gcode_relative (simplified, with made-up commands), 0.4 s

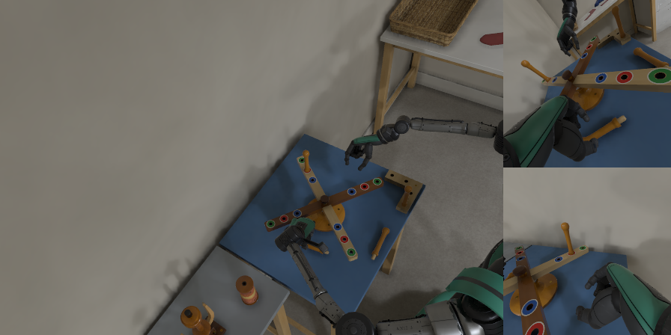R 664 -34 95, -17 63 -76, 97 25 -1, 21, tips 15 22 124, 15 73 126, 6 43 74, -10 40 66, -21 39 59. L 575 287 57, -2 0 -100, -44 90 0, 20, tips 15 -22 124, 15 -72 125, 6 -43 74, -10 -40 66, -21 -39 60. Base. Camera 62 711 1401, 53 -29 -80, -63 -76 -15

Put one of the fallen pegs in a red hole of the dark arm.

T1 G91 G1 X0.0 Y0.0 Z0.0 A0.0 B0.0 C0.0 S20.4
T2 G91 G1 X-1.5 Y-0.1 Z-9.0 A-0.2 B0.1 C-0.1 S16.6
T2 M100 (thumb) -0.3 -2.5 0.0
T2 M100 (index) 0.1 3.0 0.8
